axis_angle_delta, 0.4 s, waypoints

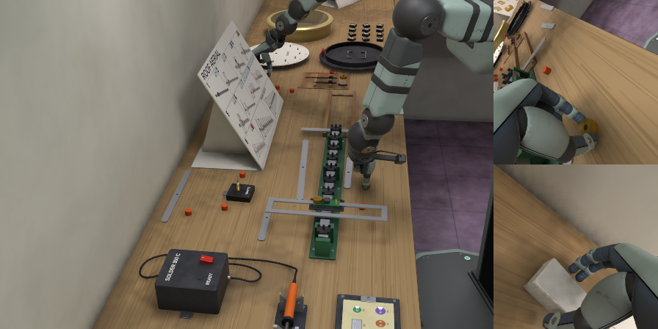R 568 -565 828, 0 1 -100, 80 -60 -1, 52, tips 13 7 105, 20 72 105, 5 72 105, -9 34 55. L 393 151 814, 0 0 -100, 27 96 0, 7, tips 13 -26 104, 13 -53 105, 5 -37 54, -8 -35 48. Base. Camera 766 1407 1638, -6 -86 -51, -99 10 -5

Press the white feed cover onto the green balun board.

right position: 0.0 0.0 -0.7; rotation: -0.36 -0.90 -0.23 0.2; gripper: 5.1; thumb: 0.0 0.0 0.0; index: 0.0 0.0 0.0; middle: 0.0 0.0 0.0; ring: 0.0 0.0 0.0
left position: 0.0 0.0 0.0; gripper: 0.0; thumb: 0.1 -0.9 -0.3; index: 0.1 0.9 -0.3; middle: 0.0 0.0 0.0; ring: 0.0 -0.1 -0.1
base: 0.0 0.0 0.0
